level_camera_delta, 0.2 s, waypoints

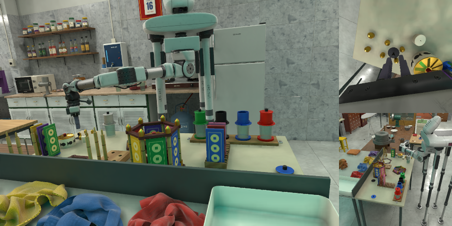R -551 341 1253, 1 100 0, 35 0 -94, 20. Base. Camera 416, -2 24 97, 100 8 0

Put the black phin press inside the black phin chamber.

R494510507500500500500 B500500500
